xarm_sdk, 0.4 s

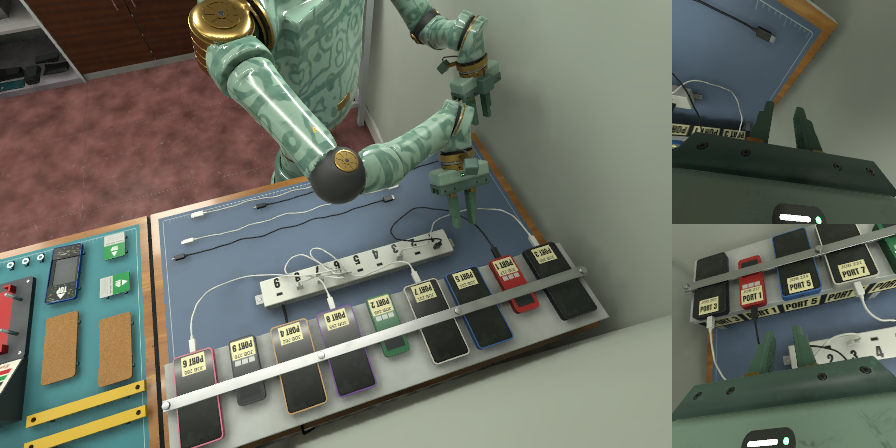R 556 -164 167, 55 -46 -70, -65 -76 -1, 25. L 473 146 166, 49 -6 -87, 42 89 18, 29. Base. Camera 520 -615 832, -26 39 -88, 85 53 -1
right.set_servo_cartesian([555.7, -163.7, 166.6, -179.6, -45.4, -40.5])
right.set_gripper_position(192)
left.set_servo_cartesian([472.6, 145.9, 166.4, 168.5, 27.7, 149.6])
left.set_gripper_position(223)
base.move(0.0, 0.0, 0.0)

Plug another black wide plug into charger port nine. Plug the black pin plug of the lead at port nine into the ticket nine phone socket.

right.set_servo_cartesian([482.6, -190.4, 169.5, -180.0, -45.3, -40.5])
left.set_servo_cartesian([476.4, 146.1, 168.0, 165.0, 14.7, 140.0])
